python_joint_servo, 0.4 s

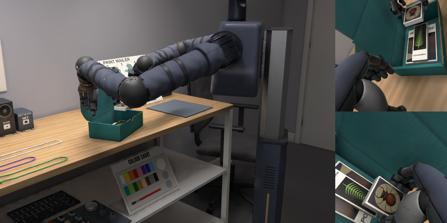R joints 76 28 -91 105 40 -81 85, 552 -55 973, -1 0 -100, 100 -6 -1, 52, tips 15 15 124, 21 82 125, 4 82 125, -13 82 122, -28 78 109. L joints 63 46 -61 90 88 -66 -28, 580 180 1013, 0 0 -100, -46 89 0, 62, tips 15 -9 124, 21 -85 125, 4 -85 125, -12 -86 122, -28 -88 109. Torso joints 767. Base. Camera -121 1450 1418, 28 -92 -28, -96 -29 -1
right.servo_j([1.333, 0.485, -1.590, 1.826, 0.698, -1.420, 1.486])
right.gripper.move(0.052)
right.move_thumb(0.015, 0.015, 0.124)
right.move_index(0.021, 0.082, 0.125)
right.move_middle(0.004, 0.082, 0.125)
right.move_ring(-0.013, 0.082, 0.122)
right.move_little(-0.028, 0.078, 0.109)
left.servo_j([1.101, 0.806, -1.056, 1.569, 1.530, -1.145, -0.483])
left.gripper.move(0.062)
left.move_thumb(0.015, -0.009, 0.124)
left.move_index(0.021, -0.085, 0.125)
left.move_middle(0.004, -0.085, 0.125)
left.move_ring(-0.012, -0.086, 0.122)
left.move_little(-0.028, -0.088, 0.109)
torso.move(0.767)
base.move(0.000, 0.000, 0.000)

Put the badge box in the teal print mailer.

right.servo_j([1.316, 0.323, -1.596, 1.699, 0.670, -1.436, 1.519])
right.gripper.move(0.037)
right.move_thumb(0.015, 0.039, 0.119)
right.move_index(0.021, 0.067, 0.123)
right.move_middle(0.004, 0.074, 0.124)
right.move_ring(-0.012, 0.078, 0.121)
left.servo_j([1.103, 0.805, -1.057, 1.573, 1.528, -1.146, -0.477])
left.move_middle(0.004, -0.086, 0.125)
left.move_ring(-0.012, -0.085, 0.122)
left.move_little(-0.028, -0.090, 0.109)
